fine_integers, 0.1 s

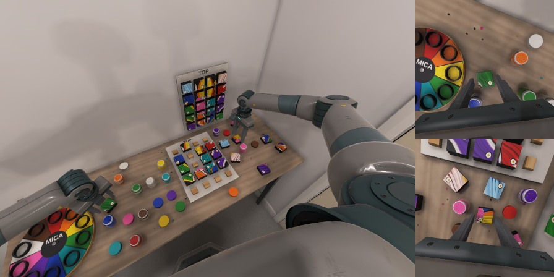R 633 -440 866, 1 1 -100, 99 17 1, 60. L 516 292 867, 16 13 -98, 61 -79 0, 62. Base. Camera 127 -30 1586, 59 -25 -77, -39 -92 0
63285,-43997,86566,20214,24045,120,6019,51581,29184,86655,-28924,-9904,-3059,6218,0,0,0

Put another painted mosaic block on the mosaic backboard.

63353,-43860,86247,20260,23996,51,6019,51574,29185,86652,-28927,-9896,-3055,6218,1,-7,0
